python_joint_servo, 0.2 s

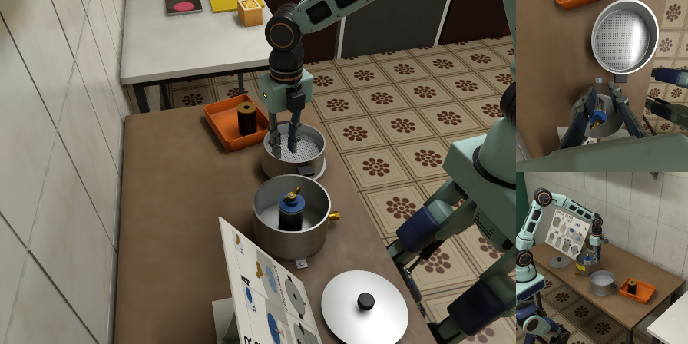R joints 8 26 -24 103 12 54 43, 458 -217 165, 0 0 -100, -98 -18 0, 29. Torso joints 338. Camera 701 436 761, -19 -69 -70, -96 29 -3
arm.servo_j([0.143, 0.450, -0.411, 1.792, 0.216, 0.941, 0.748])
arm.gripper.move(0.029)
torso.move(0.338)

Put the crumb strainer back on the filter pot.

arm.servo_j([0.248, 0.475, -0.336, 1.782, 0.192, 0.914, 0.395])
